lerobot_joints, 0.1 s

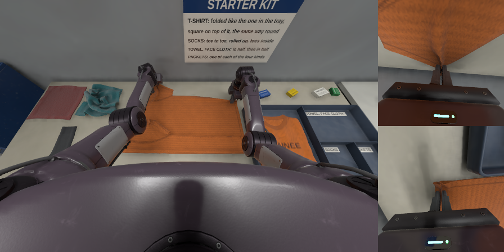R joints 35 3 6 58 -11 -93 -86, 618 -272 14, 0 0 -100, -100 -1 0, 4. L joints 51 -6 13 30 16 -49 -22, 764 218 17, 48 0 -88, 0 100 0, 4. Torso joints 782. Base. Head 0 63. Camera 118 -1 653, 45 0 -89, 0 -100 0
{"right_j1.pos": 34.5, "right_j2.pos": 3.4, "right_j3.pos": 5.6, "right_j4.pos": 58.1, "right_j5.pos": -11.1, "right_j6.pos": -92.5, "right_j7.pos": -85.8, "right_grip.pos": 4, "left_j1.pos": 50.8, "left_j2.pos": -6.2, "left_j3.pos": 13.0, "left_j4.pos": 29.9, "left_j5.pos": 16.0, "left_j6.pos": -49.1, "left_j7.pos": -21.9, "left_grip.pos": 4, "t1.pos": 782.4, "forward.pos": 0.0, "left.pos": 0.0, "turn_left.pos": 0.0, "pan.pos": -0.1, "tilt.pos": 63.0}

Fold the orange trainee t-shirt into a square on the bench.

{"right_j1.pos": 34.4, "right_j2.pos": 3.4, "right_j3.pos": 5.5, "right_j4.pos": 57.6, "right_j5.pos": -11.1, "right_j6.pos": -92.3, "right_j7.pos": -85.8, "right_grip.pos": 0, "left_j1.pos": 51.3, "left_j2.pos": -5.9, "left_j3.pos": 13.0, "left_j4.pos": 28.4, "left_j5.pos": 15.8, "left_j6.pos": -48.5, "left_j7.pos": -21.5, "left_grip.pos": 5, "t1.pos": 781.7, "forward.pos": 0.1, "left.pos": 0.0, "turn_left.pos": 0.0, "pan.pos": 0.0, "tilt.pos": 63.0}
